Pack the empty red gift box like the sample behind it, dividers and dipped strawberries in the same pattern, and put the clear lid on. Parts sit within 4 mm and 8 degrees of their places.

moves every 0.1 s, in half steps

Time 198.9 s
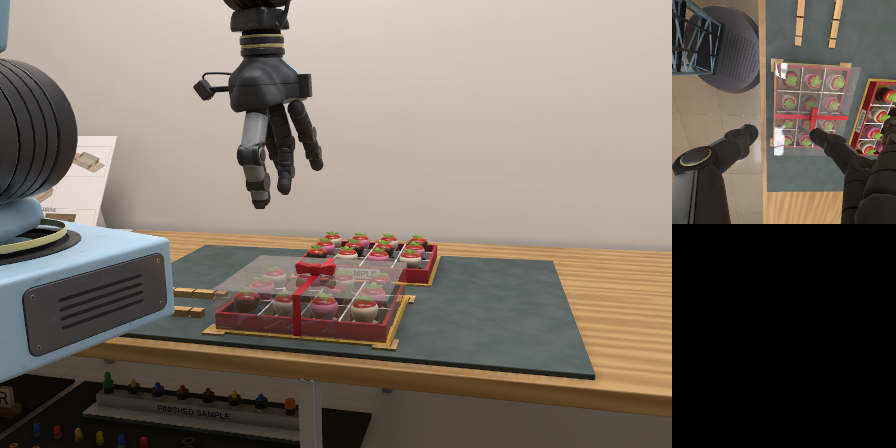C512 R475528462503600503525496597070t500453676i530624657m500546678r470625657e420380394

done
